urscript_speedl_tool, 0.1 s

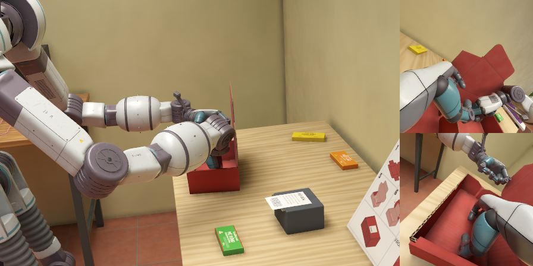R -15 820 1735, 0 100 1, 2 -1 100, 25, tips 24 27 133, 25 90 135, 8 54 93. L -16 701 1891, 2 20 -98, -100 8 -1, 21, tips 24 -29 134, 25 -87 135, 9 -54 90. Base. Camera 823, -3 35 94, 100 8 0

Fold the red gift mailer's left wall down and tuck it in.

speedl(in_tool([0.004, 0.002, 0.047, 0.00, 0.00, 0.00]), a=5) # right
rq_move(202) # right
set_thumb([0.000, 0.000, 0.000]) # right
set_index([0.000, 0.000, 0.000]) # right
set_middle([0.000, 0.000, 0.000]) # right
speedl(in_tool([-0.010, 0.026, -0.071, -0.35, -0.36, 0.46]), a=5) # left
rq_move(193) # left
set_thumb([0.000, 0.000, 0.000]) # left
set_index([0.000, 0.000, 0.000]) # left
set_middle([0.000, 0.000, 0.000]) # left
set_base([0.000, 0.000, 0.00])
